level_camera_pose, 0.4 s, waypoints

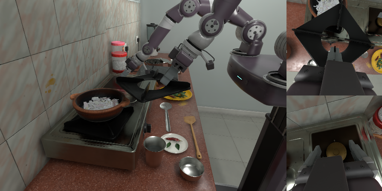R -114 348 962, -66 74 12, 18 0 98, 94. L 83 222 575, -52 84 13, 25 0 97, 4. Base. Camera 511, 1 44 90, 100 -2 0
R471587491434574512518500598094 L521556394448584513525500597004 B500500500

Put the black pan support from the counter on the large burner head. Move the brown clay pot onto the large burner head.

R490579500436575517526501596040 L508558422451584525545500589000
